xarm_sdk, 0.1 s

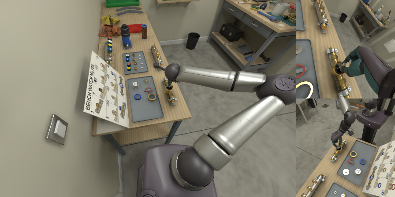R 546 30 103, 5 8 -100, 86 -51 0, 0, tips 15 37 124, 16 59 125, 7 45 63, -10 42 56, -22 41 51. Camera 14 156 688, 57 2 -82, 4 -100 0
arm.set_servo_cartesian([546.0, 30.2, 102.9, 179.9, -5.6, 59.2])
arm.set_gripper_position(0)
arm.move_thumb(15.2, 36.8, 124.3)
arm.move_index(15.7, 58.8, 125.3)
arm.move_middle(6.6, 44.6, 63.3)
arm.move_ring(-10.4, 42.0, 56.2)
arm.move_little(-21.7, 41.5, 51.1)

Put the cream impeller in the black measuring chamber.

arm.set_servo_cartesian([545.9, 31.3, 88.2, 179.9, -5.7, 59.1])
arm.move_thumb(15.8, 45.2, 121.5)
arm.move_index(17.0, 50.6, 122.3)
arm.move_middle(6.5, 44.1, 63.5)
arm.move_ring(-10.4, 41.9, 56.4)
arm.move_little(-21.2, 41.3, 51.1)
